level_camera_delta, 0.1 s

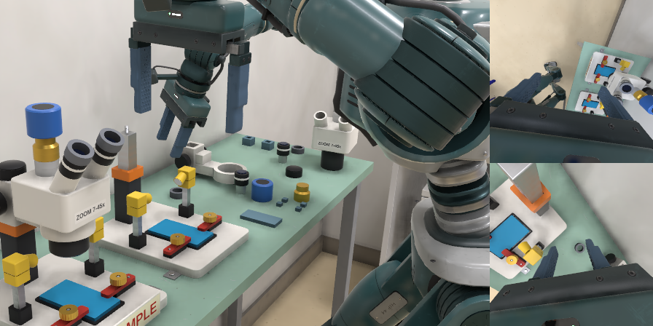R -134 410 1203, -33 94 13, -52 -29 81, 54. L -56 189 668, -1 100 1, -87 -1 48, 110. Base. Camera 541, 2 35 94, 100 -4 0

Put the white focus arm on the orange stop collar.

R506503517506482494500 L500500500
